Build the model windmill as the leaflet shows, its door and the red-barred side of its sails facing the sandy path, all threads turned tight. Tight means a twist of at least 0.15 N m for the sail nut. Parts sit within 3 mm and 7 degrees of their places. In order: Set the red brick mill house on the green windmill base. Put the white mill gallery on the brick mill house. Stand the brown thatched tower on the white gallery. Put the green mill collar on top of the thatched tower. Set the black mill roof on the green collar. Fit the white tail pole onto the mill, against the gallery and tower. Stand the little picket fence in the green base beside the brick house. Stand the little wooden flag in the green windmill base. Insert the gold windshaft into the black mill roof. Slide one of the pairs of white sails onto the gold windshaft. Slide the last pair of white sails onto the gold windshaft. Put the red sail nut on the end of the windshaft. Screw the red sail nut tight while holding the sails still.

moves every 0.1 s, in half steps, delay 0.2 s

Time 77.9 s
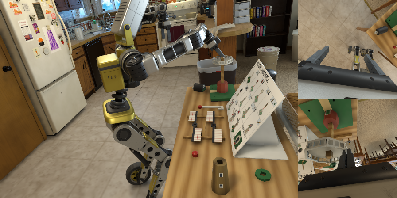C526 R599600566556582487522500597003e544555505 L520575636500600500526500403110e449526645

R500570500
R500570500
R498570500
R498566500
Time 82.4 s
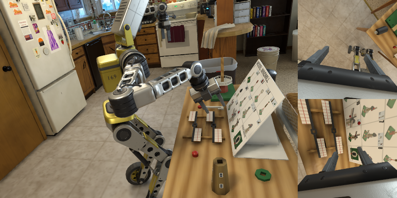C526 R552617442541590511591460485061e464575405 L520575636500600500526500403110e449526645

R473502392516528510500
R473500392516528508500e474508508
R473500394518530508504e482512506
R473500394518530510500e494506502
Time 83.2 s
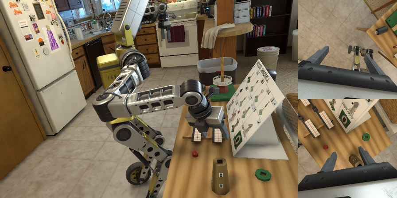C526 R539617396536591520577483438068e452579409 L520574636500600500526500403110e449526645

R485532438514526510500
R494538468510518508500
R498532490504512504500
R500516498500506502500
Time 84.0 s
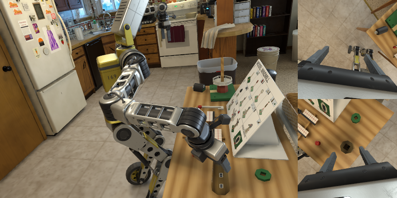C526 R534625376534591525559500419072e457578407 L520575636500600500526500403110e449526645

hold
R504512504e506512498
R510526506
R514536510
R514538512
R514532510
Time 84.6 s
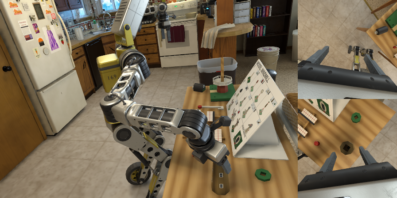C526 R534628377534591524559500419072e458579407 L520575636500600500526500403110e449526645

R510526508
R504516504
R502506502
hold
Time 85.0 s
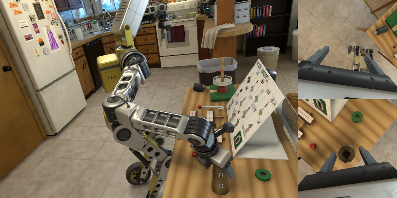C526 R537635379534591525559500419072e459581407 L520575636500600500526500403110e449526645

hold
R500500500502498500463
hold
R500500500500500500500
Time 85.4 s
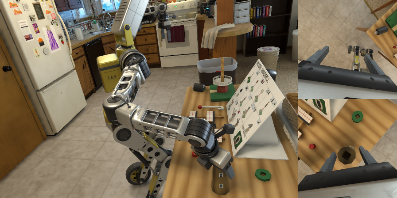C526 R538636379534591525559500419072e459581407 L520575636500600500526500403110e449526645

hold
hold
hold
R502480504
R504460514
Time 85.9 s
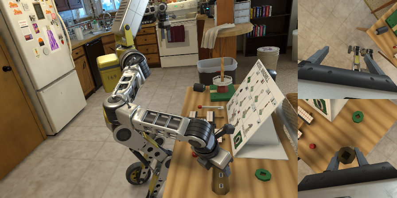C526 R538636379534591525559500419045e460581406 L520575636500600500526500403110e449526645

R512452544
R523454572e484498504
R527456588500502500500
R529456596
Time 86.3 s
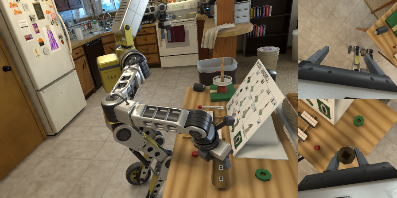C526 R539629384534591525559500419045e458579407 L520575636500600500526500403110e449526645

R529456598
R531456598e514494496
R531456598e524496494
R531454598502502500500e532494494
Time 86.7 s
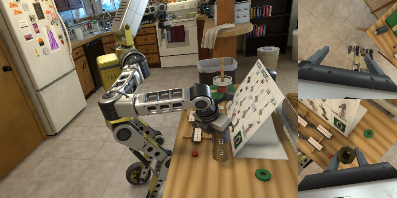C526 R546619404534591524558500419045e457577407 L520575636500600500526500403110e449526645

R529454600e538490492
R531456598e546488491
R529458598500500500500e558492493
R531452598e568488495
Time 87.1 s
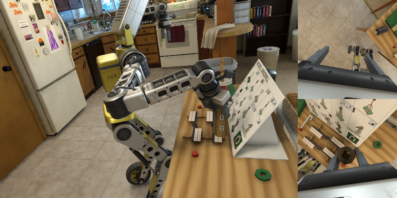C526 R552611422534591524557500418045e463575405 L520574636500600500526500403110e449526645

R529456598500502500500e578488499
R531456598
R531456598
R529456598
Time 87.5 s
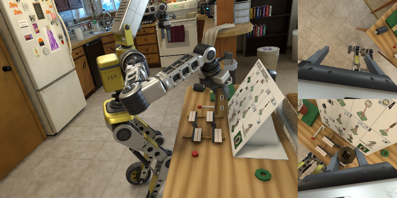C526 R559600446534591524557500418045e479573404 L520575636500600500526500403110e449526645

R529456598502502498500
R531456598
R531456598
R529454598e597470559
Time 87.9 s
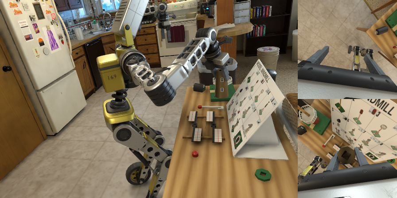C526 R566591468535591524556500417045e500569408 L520575636500600500526500403110e449526645

R529454598500502500500e587464563
R529456598
R529460598
R531462600
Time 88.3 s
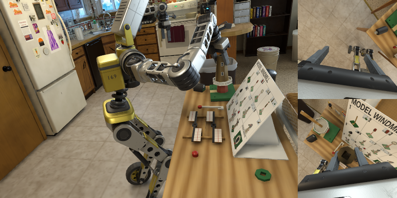C526 R574581489535591523555500417045e522563420 L520574636500600500526500403110e449526645

R531468602
R531476604500502498500
R533486606
R533494606
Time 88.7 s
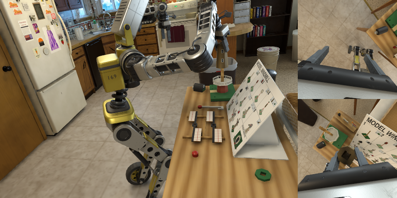C526 R580573508535591523555500416045e537556439 L520575636500600500526500403110e449526645

R533498606
R533500606502502500500
R531500602
R529502592
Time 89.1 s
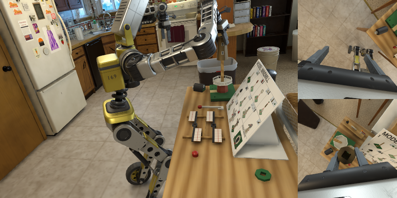C526 R588571534535591522554500416045e546551460 L520575636500600500526500403110e449526645

R521510564
R512518536
R506516512
hold
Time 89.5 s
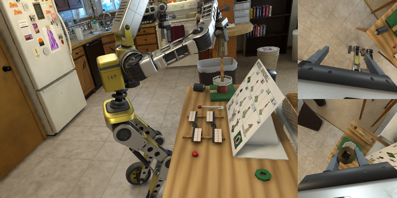C526 R594572553535591522553500415045e547549480 L520575636500600500526500403110e449526645

hold
hold
hold
R500508500
R498516500
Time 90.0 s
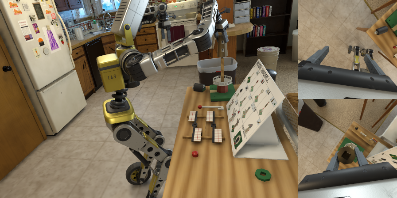C526 R595574555535591523553500415045e548550481 L520575636500600500526500403110e449526645

R498518500
R500516500
R500520500
R500526500
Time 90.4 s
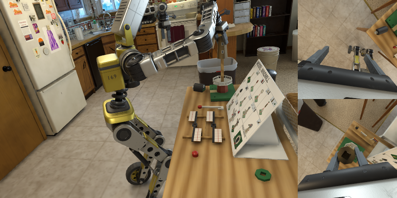C526 R595576555535591523553500415045e548552480 L520575636500600500526500403110e449526645

R500540500e504514490
R500556500e504520484
R500566500
R500566500
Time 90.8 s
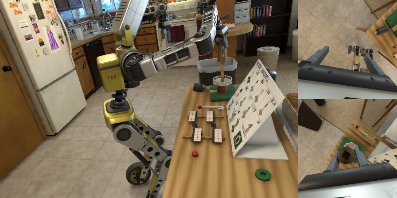C526 R595583555536591523553500415045e549554479 L520575636500600500526500403110e449526645

R500566500
R500566500
R500566500
R500562500
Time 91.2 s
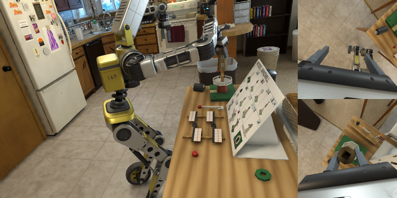C526 R595598555535591523553500415045e550561476 L520575636500600500526500403110e449526645

R500552500
R500536500
R500524500
R500516500
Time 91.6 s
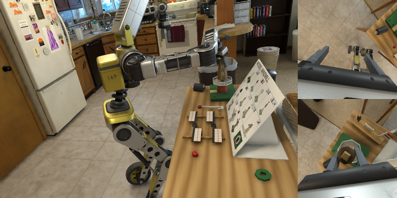C526 R595611555535591523553500415045e551567475 L520575636500600500526500403110e449526645

hold
hold
R500502500500500500527
hold
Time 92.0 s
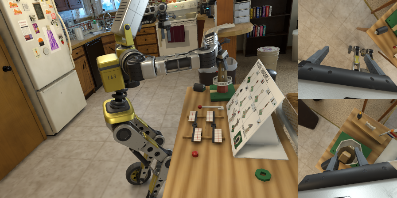C526 R595614555536591523553500415045e551569474 L520574636500600500526500403110e449526645

R500502500
hold
R498496500
R492478494
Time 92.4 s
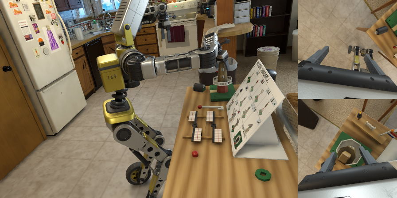C526 R595615555536591523553500415072e551569474 L520575636500600500526500403110e449526645

R482456486
R470450474496496498500
R460456462494492498500
R445474443490484498500
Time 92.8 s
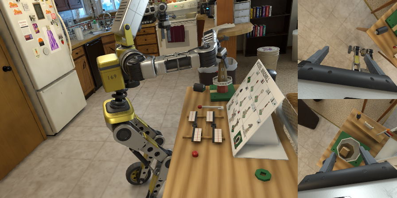C526 R592609553536591523554500416072e550567472 L520575636500600500526500403110e449526645

R433490423486478496500
R427500413482474496500
R427502413482474498500
R433502411482474498500
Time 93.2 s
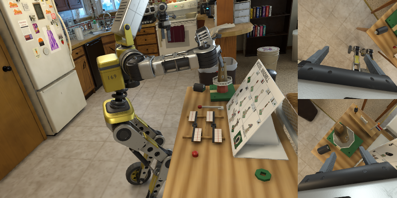C526 R581604542536591520562493422072e548563460 L520575636500600500526500403110e449526645

R439502405482474498497
R451502397480472498500
R465502392480472498500e441496409
R479502388482472498500e431504413
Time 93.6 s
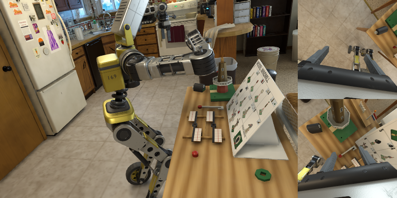C526 R564604519534593515577481440069e541563442 L520575636500600500526500403110e449526645

R487502386482474500500e423514413
R491502386482474500500
R493500386482474500500
R493500386482474500500
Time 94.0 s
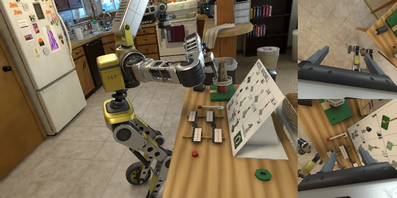C526 R560604495533594509588473460069e526564423 L520575636500600500526500403110e449526645

R493500386484474500500
R493502386482474500500
R493502386482474500500
R493500388482474500500
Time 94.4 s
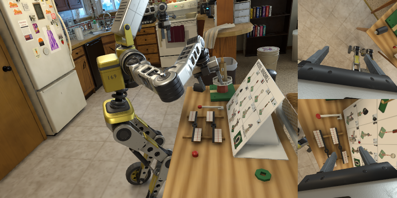C526 R558604470532595504593469482069e505569410 L520575636500600500526500403110e449526645

R493500388484472502500
R493500386484472502500e430520493
R493500386482474502497e438520495
R493500388482474502500e448516499
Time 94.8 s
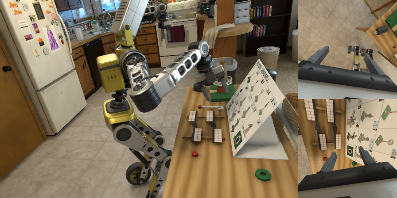C526 R556604449531595500595469502069e485572405 L520575636500600500526500403110e449526645

R495500388482472502500
R497506388482472504500
R503516390482472504500
R515536402482470504500e488498500
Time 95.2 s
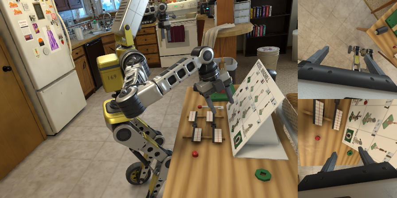C526 R554604424530595494593472525066e473576404 L520574636500600500526500403110e449526645

R529558416480468504500e506498500
R543576436482470506500e528498500
R551584453484472506500
R556590461484472506500
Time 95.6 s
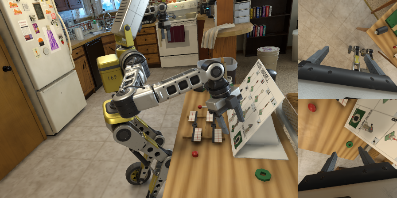C526 R557614400528595487584482550066e470575404 L520574636500600500526500403110e449527645

R556592463482472504500
R554588467484474504500
R550582469486476504500
R542566476488480502500
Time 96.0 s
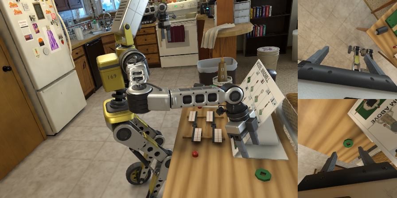C526 R568634391526595482573493568066e481573404 L520575636500600500526500403110e449526645

R530546484492486502500
R516524496496492502500
R506508502
hold
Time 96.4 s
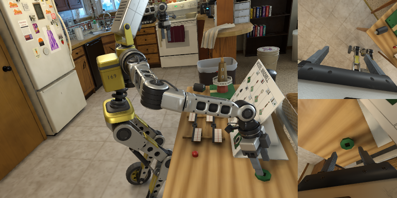C526 R576646385526594479564500577066e492572406 L520575636500600500526500403110e449526645

hold
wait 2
R504518500500500498500
R506536498
R506540498
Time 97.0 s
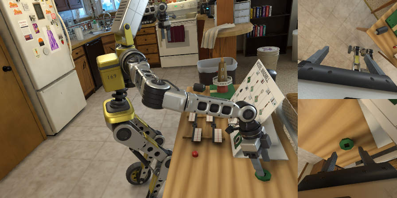C526 R576646386526594478563500578066e494572406 L520575636500600500526500403110e449526645

R502534498
R502520500
R500508500
hold
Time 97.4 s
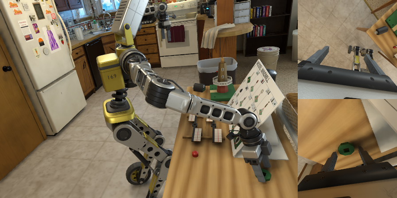C526 R577654385527594478563500578066e497573407 L520575636500600500526500403110e449526645

R500500500500498500470
hold
hold
hold
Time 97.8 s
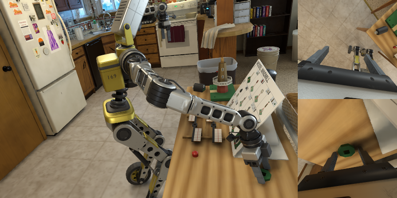C526 R577655385527594478563500578052e498573407 L520575636500600500526500403110e449526645

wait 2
R494480498
R484462496
R454460489502498500500e436504487
R426468481500496500500e410508483
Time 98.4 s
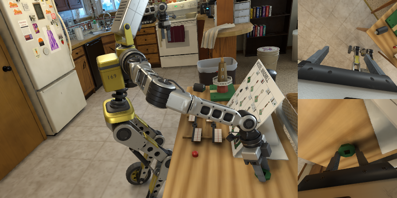C526 R577654385527594478562500578047e497573407 L520575636500600500526500403110e449526645

R408470483500494500500
R410464499500492502500
R438460537500490502500
R475458574502490500500
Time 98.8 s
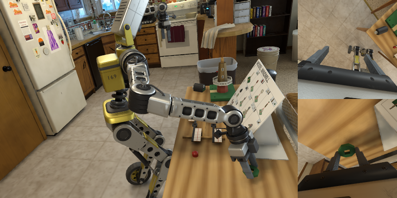C526 R565647383528594479561500579047e479573404 L520575636500600500526500403110e449526645

R503460596502492502500e494498500
R519464604500494502500e516500498
R527466606500494500500e532500498
R525466604500494500500e544500500
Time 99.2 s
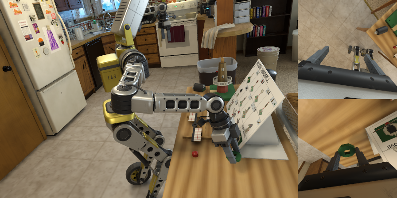C526 R555637396529594482555500584047e468572405 L520575636500600500526500403110e449526645

R525466604502494500500e550502499
R525466602502494500500
R525466602500492500500
R525466602500492500500
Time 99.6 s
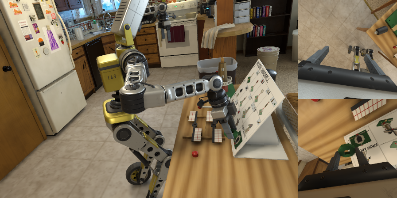C526 R561629418530594483551500586047e476572404 L520575636500600500526500403110e449526645

R523466602500494500500
R523466604500494500500
R525466604500494500500
R525466602502494500500
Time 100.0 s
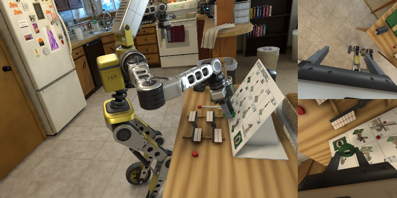C526 R566621440530594484547500588047e492572406 L520575636500600500526500403110e449526645

R525466602502494500500e587484545
R523466602500492500500e589476555
R523466602500492500500
R523466602500494500500
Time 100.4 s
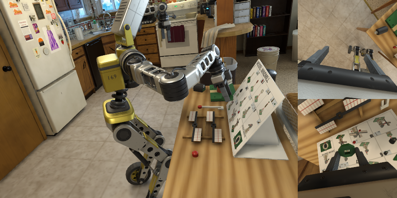C526 R572614463531594486543500590047e512570413 L520574636500600500526500403110e449526645

R525464602500494500500
R523466602500492500500
R523466602502492500500
R523466602502494500500
